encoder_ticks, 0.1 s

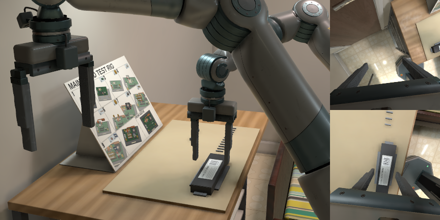R joints 131 18 -120 104 -54 69 -37, 540 -54 69, 0 0 -100, -96 -28 0, 79. L joints 142 -9 114 70 38 97 126, 559 458 307, 0 0 -100, 0 -100 0, 128. Torso joints 453. Base. Camera -47 962 599, 56 -76 -32, -81 -59 -1
3538,2254,683,3236,1433,2837,1622,79,3665,1947,3345,2850,2481,3157,3484,128,453,0,0,2048

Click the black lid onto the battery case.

3571,2256,704,3199,1476,2890,1593,79,3665,1947,3345,2850,2481,3157,3484,128,454,0,0,2048
